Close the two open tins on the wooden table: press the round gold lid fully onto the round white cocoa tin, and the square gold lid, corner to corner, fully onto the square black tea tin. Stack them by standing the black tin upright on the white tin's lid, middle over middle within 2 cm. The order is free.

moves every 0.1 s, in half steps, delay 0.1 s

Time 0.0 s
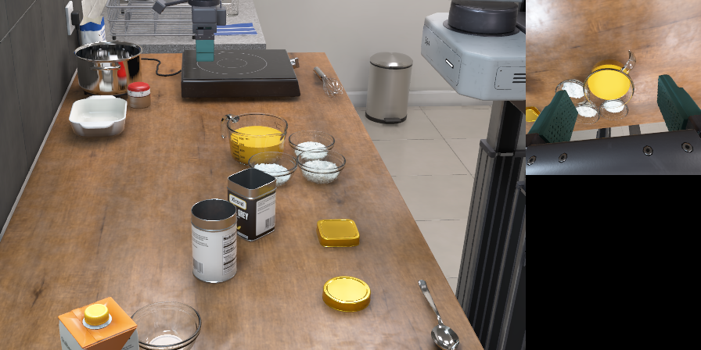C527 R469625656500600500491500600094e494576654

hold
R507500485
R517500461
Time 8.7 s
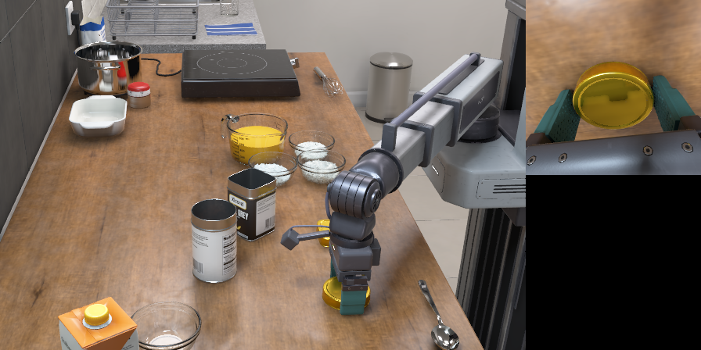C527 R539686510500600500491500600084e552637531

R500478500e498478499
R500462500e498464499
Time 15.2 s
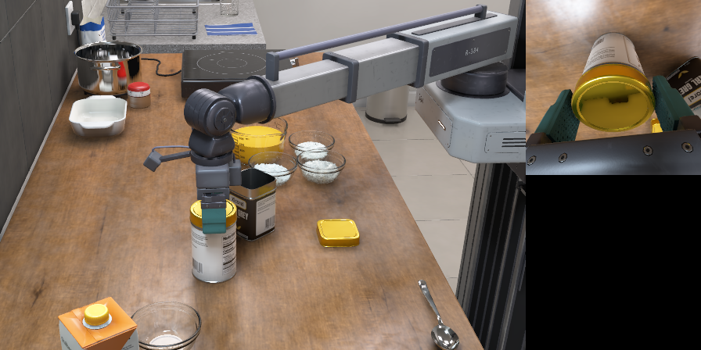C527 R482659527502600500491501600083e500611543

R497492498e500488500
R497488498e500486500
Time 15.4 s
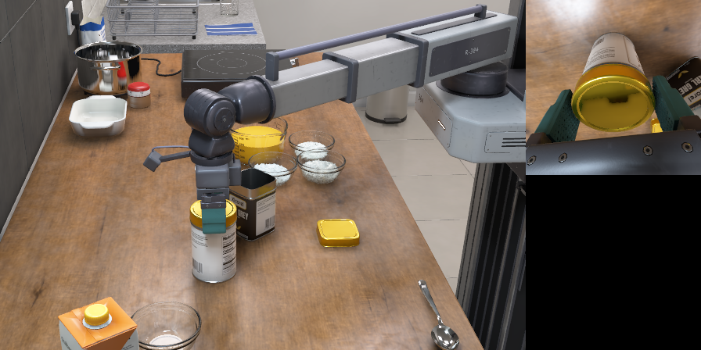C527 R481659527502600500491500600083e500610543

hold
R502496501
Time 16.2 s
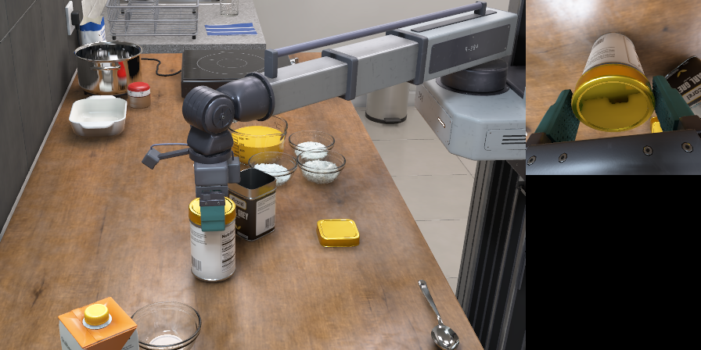C527 R481658527502600500491500600083e500609543

R500508500
hold
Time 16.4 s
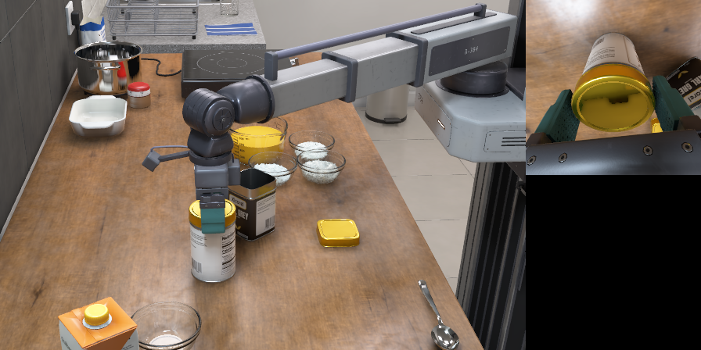C527 R481659527502600500491500600083e500610543

hold
hold
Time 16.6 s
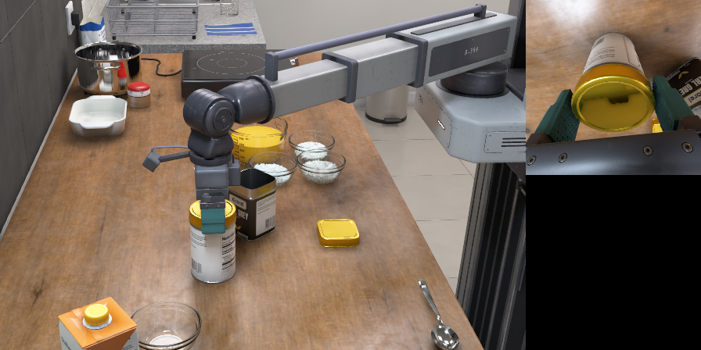C527 R481659527501600499491501600083e500610543

R500500500500500500511
hold
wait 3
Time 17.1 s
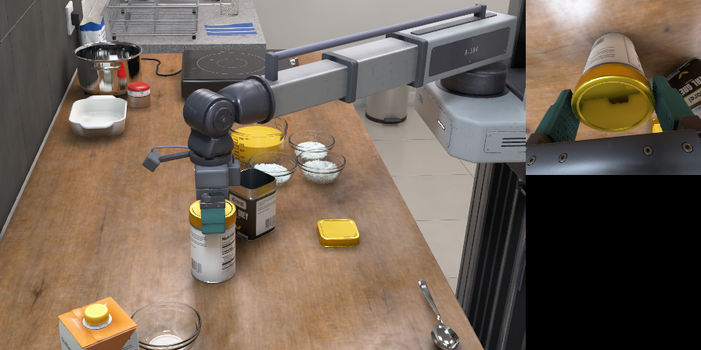C527 R481659527502600500491501600087e500610543

hold
hold
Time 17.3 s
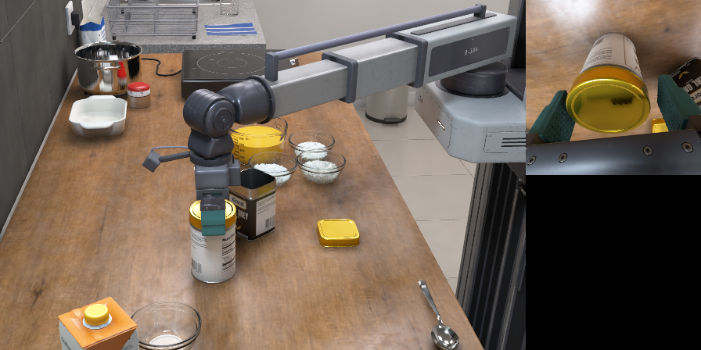C527 R481659527502600499491501600094e500610543

hold
R500496500
R500484500e498484499
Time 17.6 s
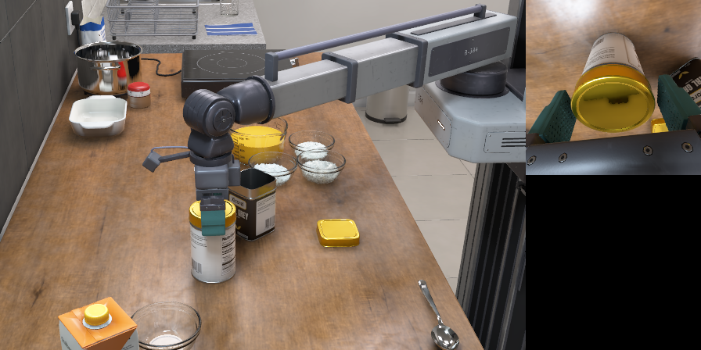C527 R481659527502600500491501600094e500610543

R500468500e498468499
R500458500e498458499
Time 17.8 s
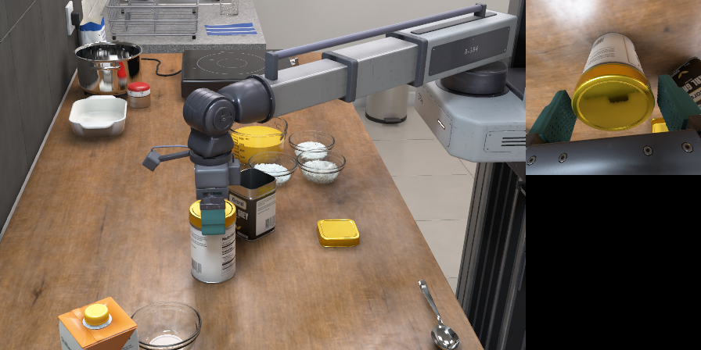C527 R481657527502600500491500600094e500607543

R500462500e498464499
Re498478499
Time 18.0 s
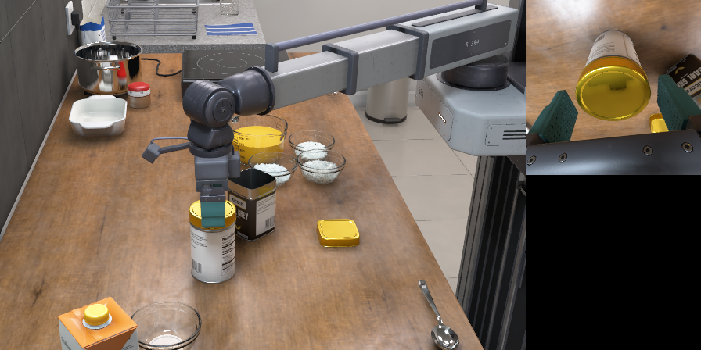C527 R481653527502600500491500600094e500603543

R500494500
hold
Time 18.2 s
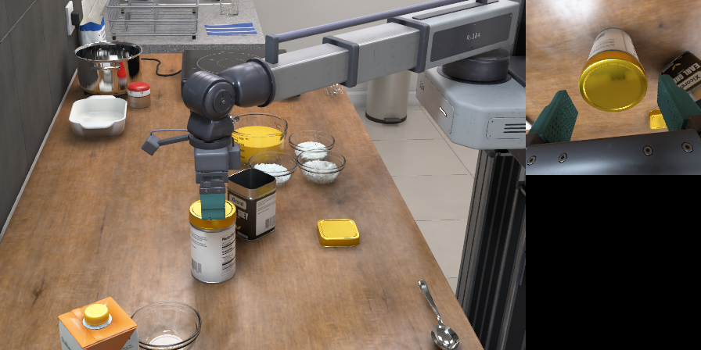C527 R481651527502600500491500600094e500602543

hold
R521500511
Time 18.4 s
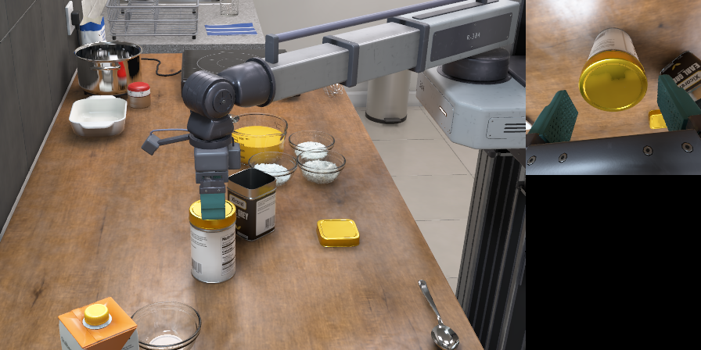C527 R481651527502600500491500600094e500602543

R545500526
R572500540
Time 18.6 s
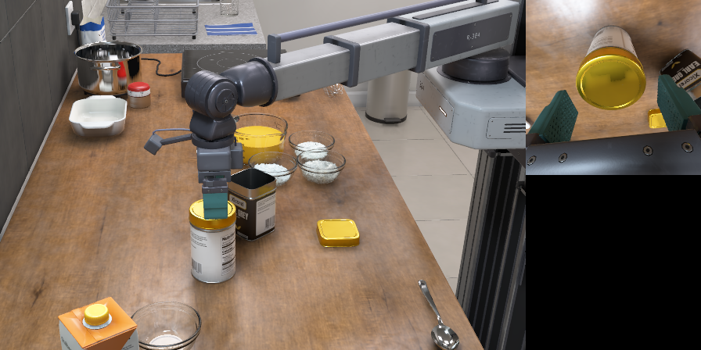C527 R485651529502600500491500600094e504602546

R586500547
R594500549502500501500
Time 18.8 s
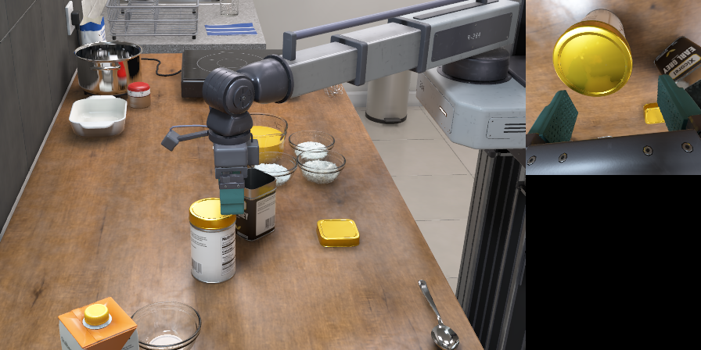C527 R493651534501600500491501600094e512602550

R595500552
R593500551
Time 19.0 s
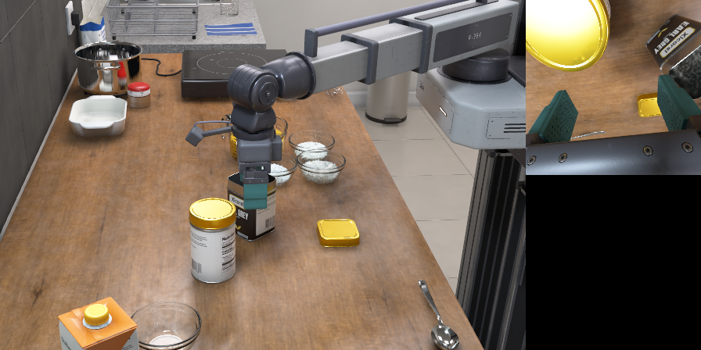C527 R503651539501600500491500600094e521602556

R595500552
R593500551500500500500
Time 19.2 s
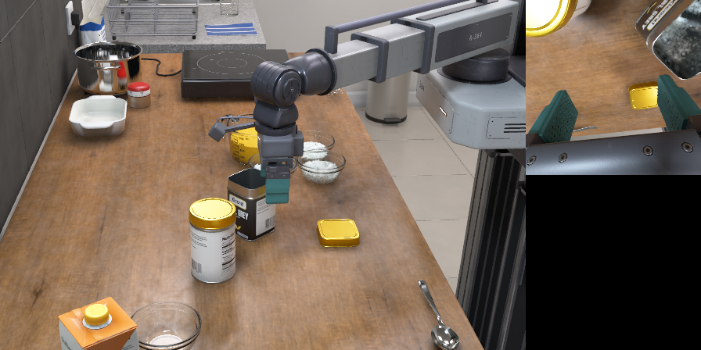C527 R512651544501600500491500600094e530602561

R593500551
R593500551
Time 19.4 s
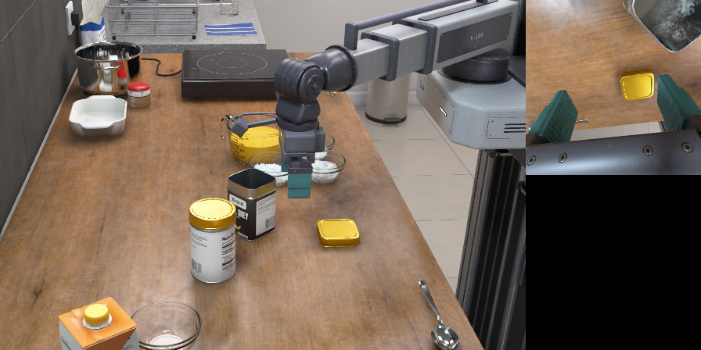C527 R522651549500600500491500600094e539602567

R593500551
R580500542500500500500
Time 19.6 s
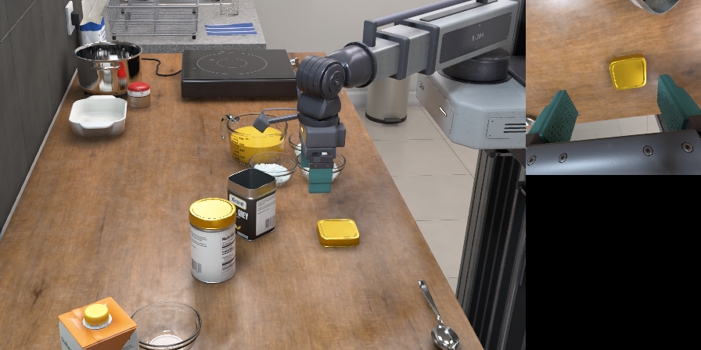C527 R531651555500600500491500600094e549602572

R562500534
R533500518
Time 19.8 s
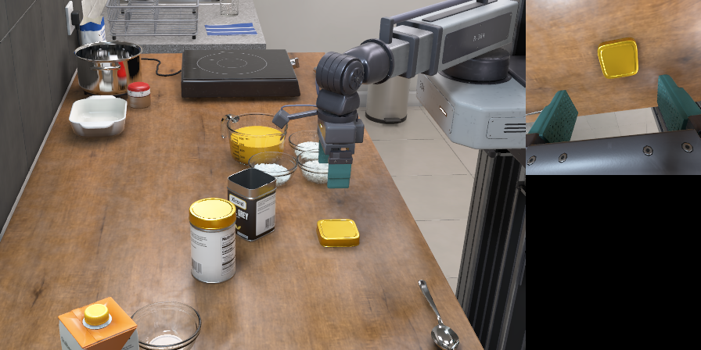C527 R538651558500600500491500600094e555602576

R512500507
R500500500
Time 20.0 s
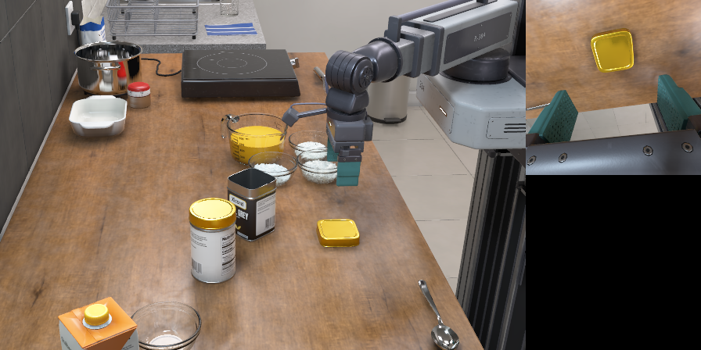C527 R539651559500600500491500600094e556602577

hold
hold
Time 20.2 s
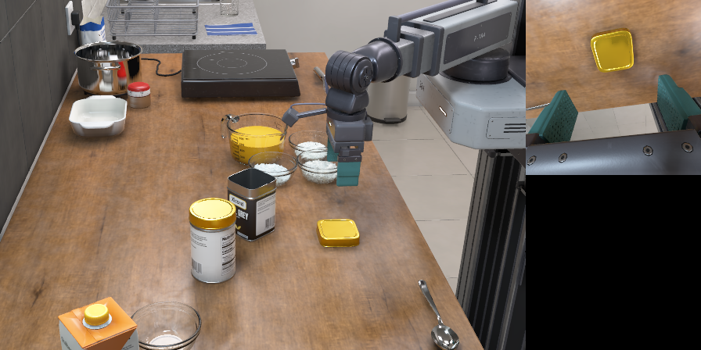C527 R539651559500600500491500600094e556602577

R500504500
R500514500e500514500
R500530500e500530500
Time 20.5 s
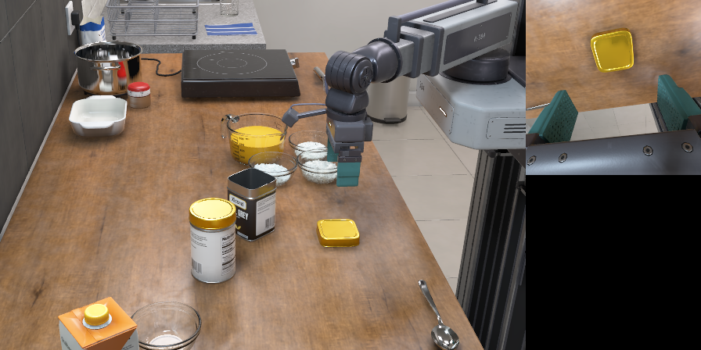C527 R539652559500600500491500600094e556603577

R500546500e500542500
R500560500e500548500
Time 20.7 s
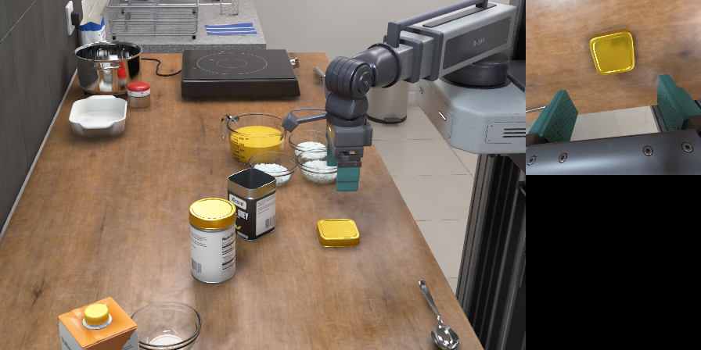C527 R539655559500600500491500600094e556605577

R500562500e500548500
R500562500e500548500
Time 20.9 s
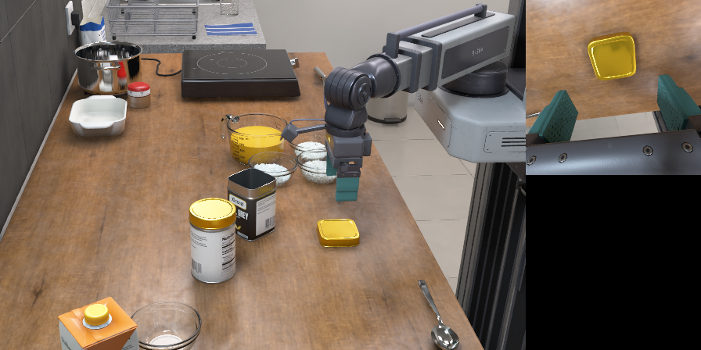C527 R539660559500600500491500600094e556610577

R500560500e500548500
R500560500e500548500
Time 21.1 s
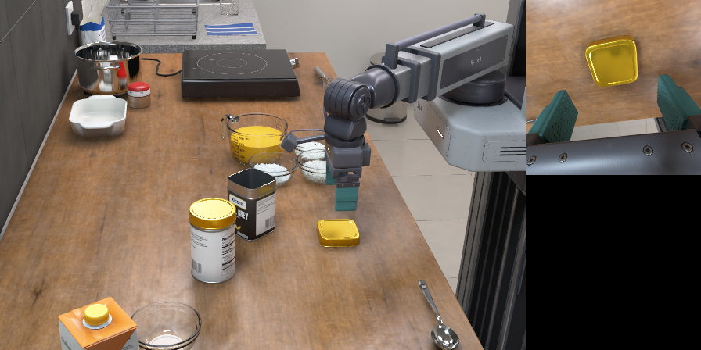C527 R539666559500600500491500600094e556618577

R500562500e500548500
R500560500e500548500
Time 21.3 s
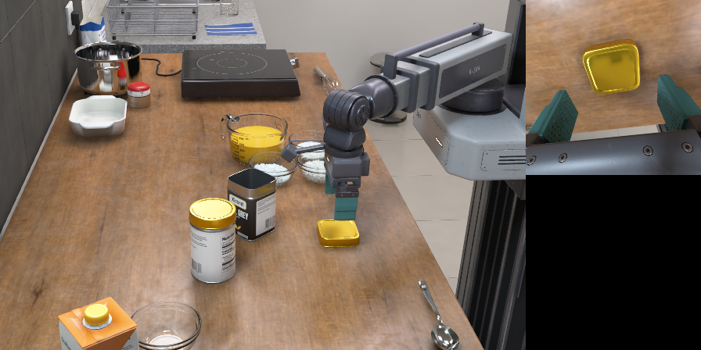C527 R539671559500600500491500600094e556623577

R500552500e500548500
R500538500e501538498
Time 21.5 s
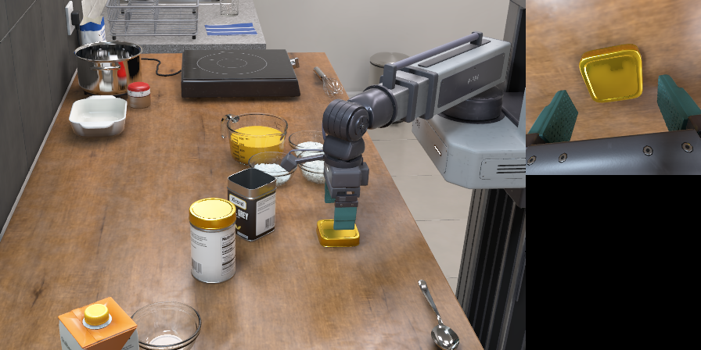C527 R539675559500600500491500600094e556625577

hold
hold
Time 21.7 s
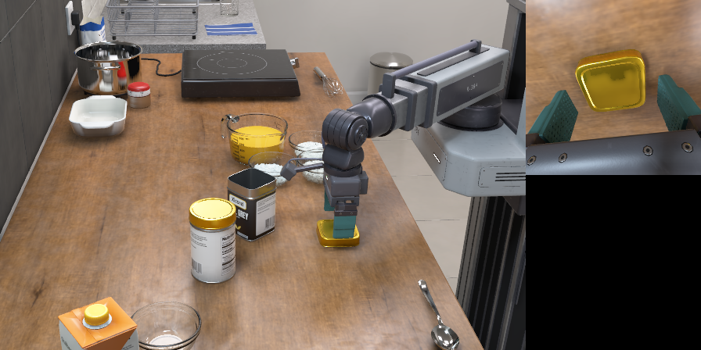C527 R539679559500600500491500600094e556630577

hold
hold
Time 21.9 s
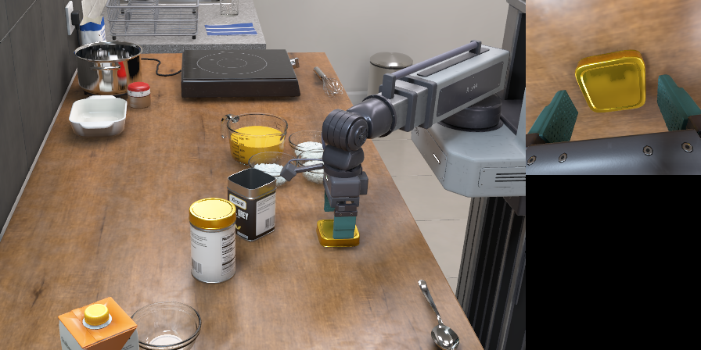C527 R539679559500600500491500600094e556630577

hold
R500502500
R500514500e500514500
R500528500e500528500
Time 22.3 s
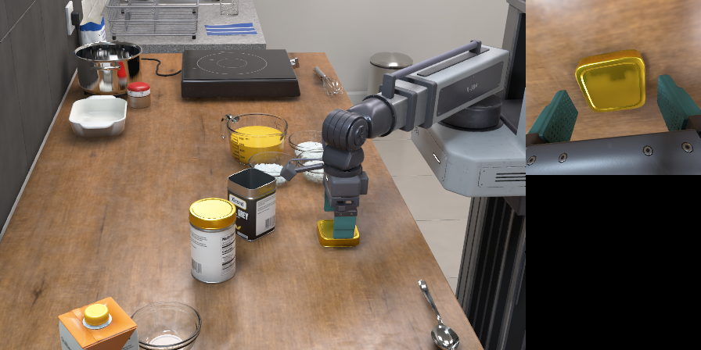C527 R539679559500600500491500600094e556631577

R500538500e500538500
R500532500e500532500
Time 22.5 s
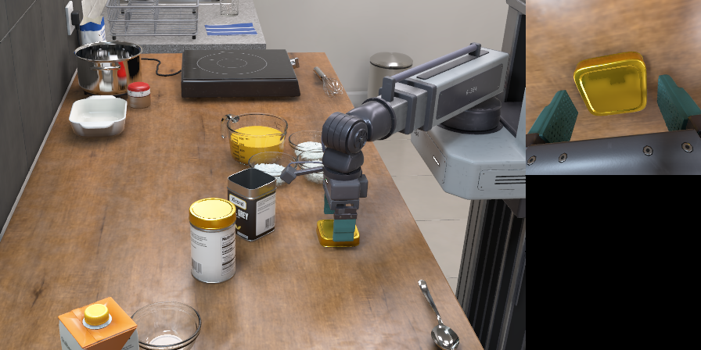C527 R539682559500600500491500600094e556634577

R500518500e500518500
hold
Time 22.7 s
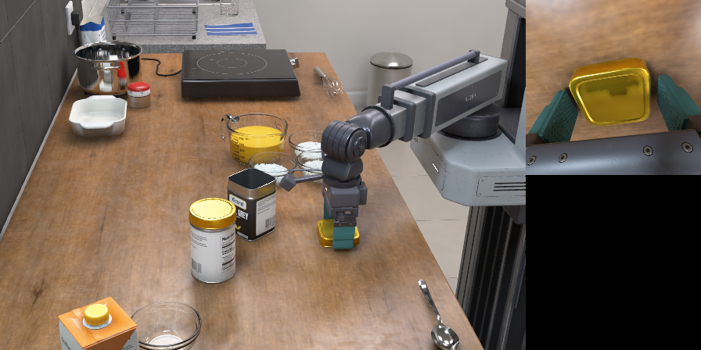C527 R539685559500600500491500600094e556637577

hold
hold
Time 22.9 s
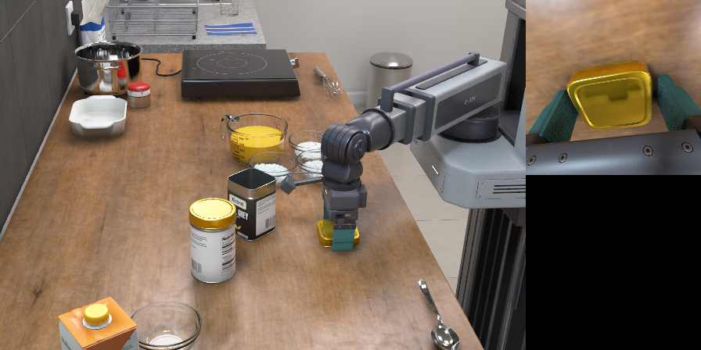C527 R539685559500600500491500600094e556637577

R500500500500500500460
R500500500500500500460
R500500500500500500460
hold
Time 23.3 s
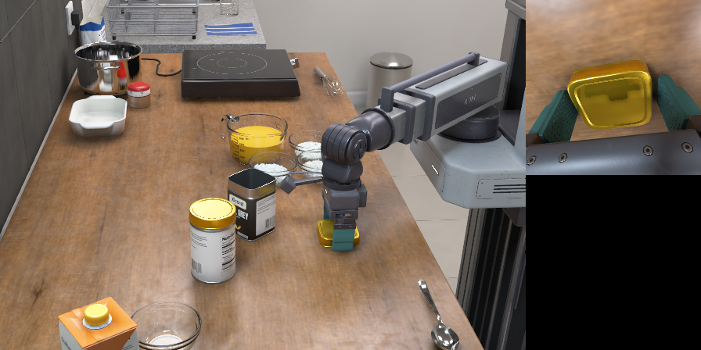C527 R539685559500600500491500600094e556637577

hold
R500500500500500500460
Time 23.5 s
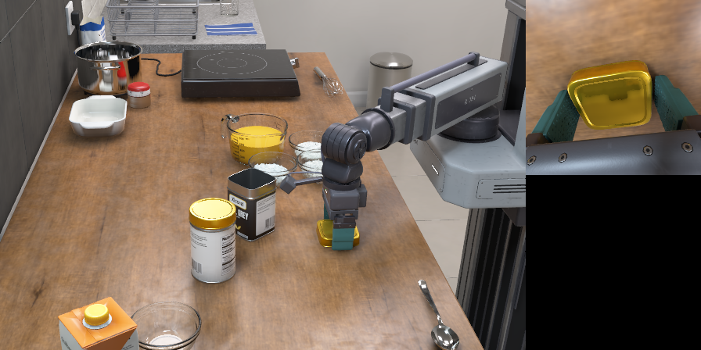C527 R539685559500600500491500600081e556637577

R500500500500500500460
R500500500500500500490
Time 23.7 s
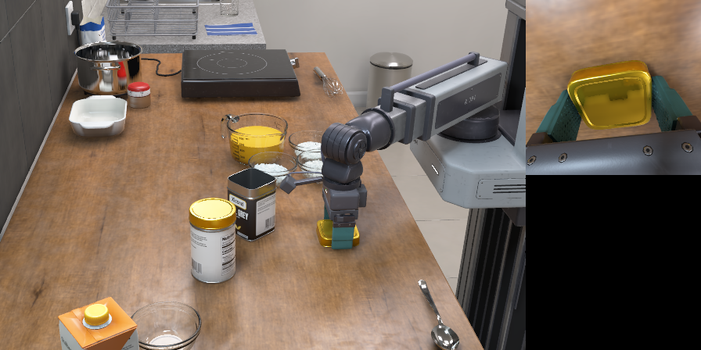C527 R539685559500600500491500600081e556637577

R500500500500500500490
R500500500500500500490
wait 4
R500496500
R500486500e500486500
R500472500e500472500
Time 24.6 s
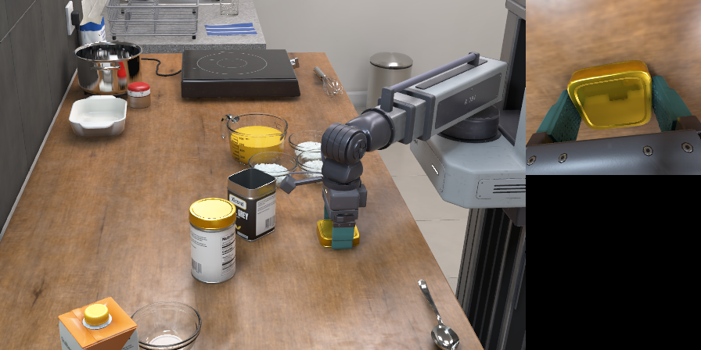C527 R539685559500600500491500600081e556636577

R500456500e500460500
R500444500e500454500
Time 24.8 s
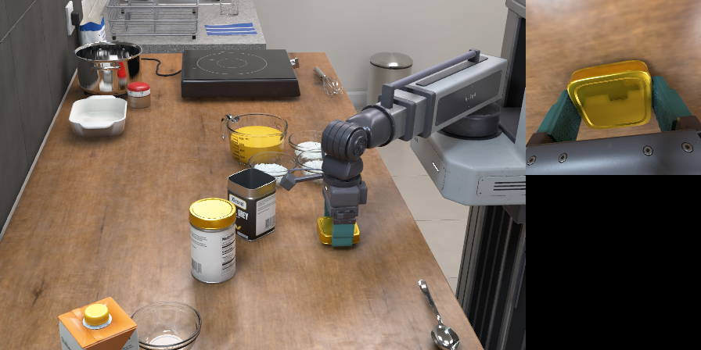C527 R539682559500600500491500600081e556632577

R500438500e500450500
R500438500e500452500
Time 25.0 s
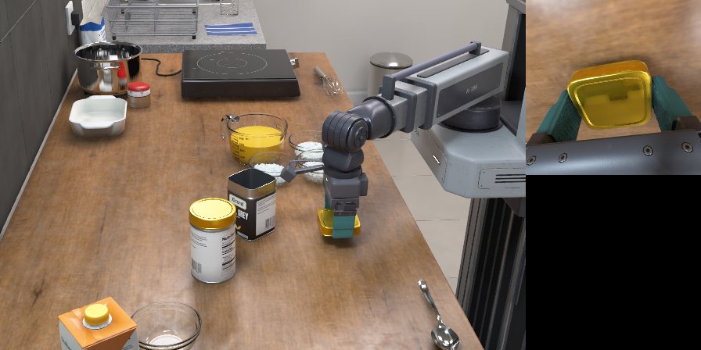C527 R539677559500600500491500600081e556627577

R500438500e500452500
R500440500e500452500
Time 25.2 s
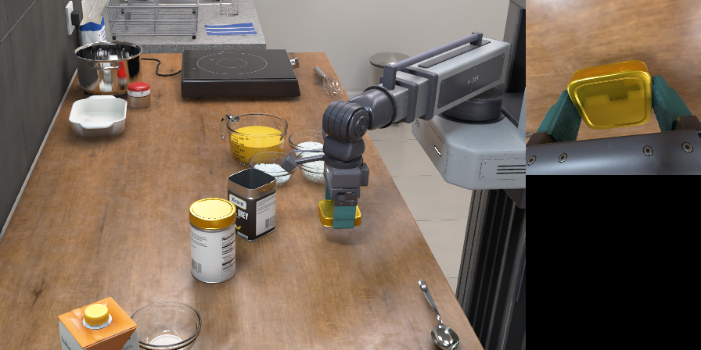C527 R539672559500600500491500600081e556622577

R500440500e500452500
R500440500e500452500
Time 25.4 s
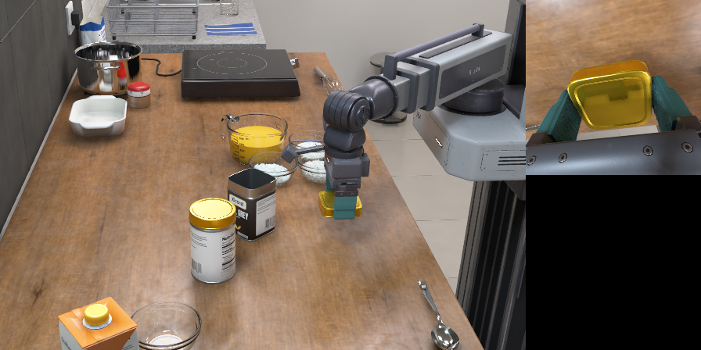C527 R539667559500600500491500600081e556617577

R500438500e500452500
R500442500e500452500
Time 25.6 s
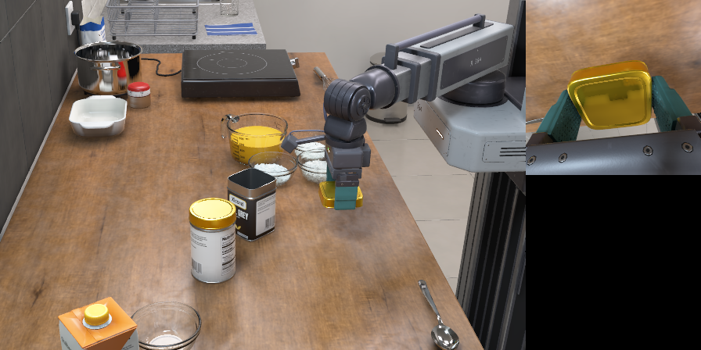C527 R539662559500600500491500600081e556612577

R500452500e500452500
R500468500e500468500
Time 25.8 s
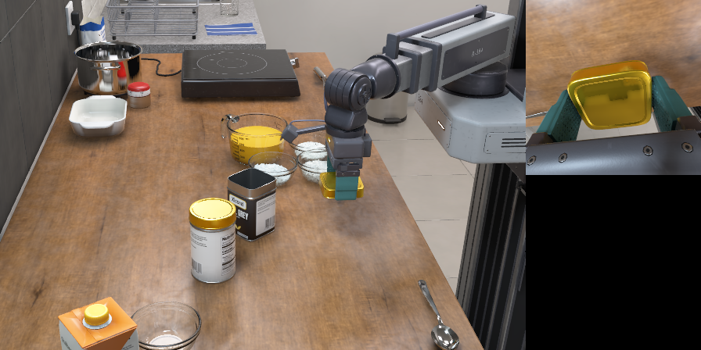C527 R539657559500600500491500600081e556607577

R500488500
hold
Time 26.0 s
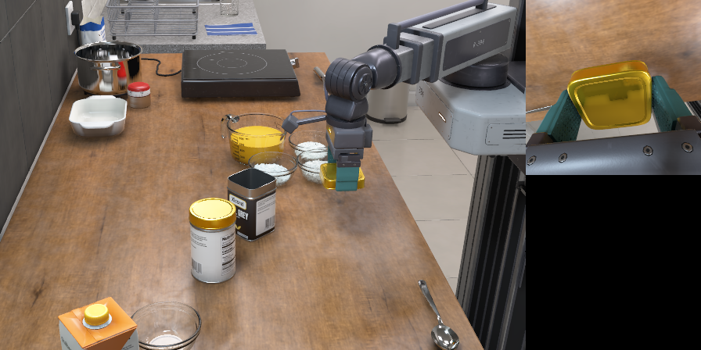C527 R539654559500600500491500600081e556605577

hold
hold
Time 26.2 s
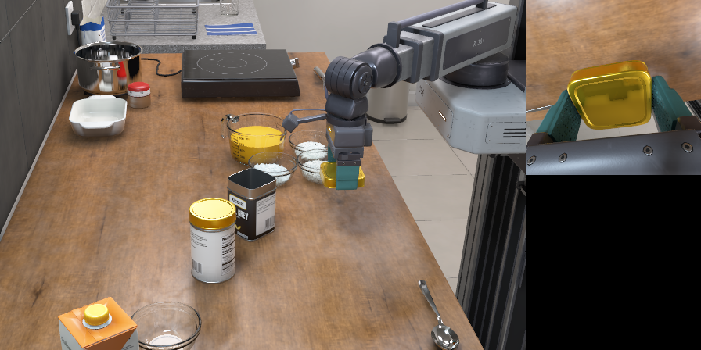C527 R539654559500600500491500600081e556605577

hold
R496500500500498500500
R481500500500490500500
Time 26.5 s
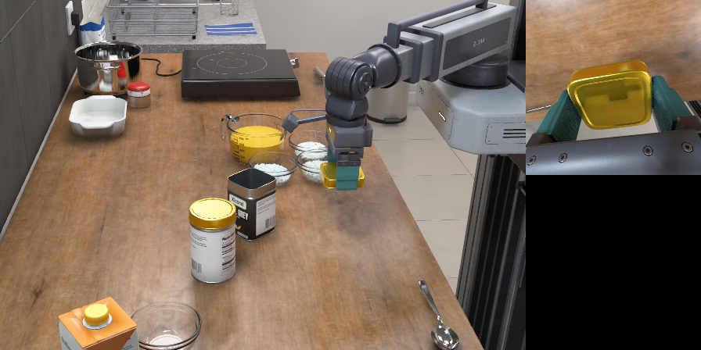C527 R539654559500600500491500600081e556605577

R453500499500478500500
R420500500500462500500
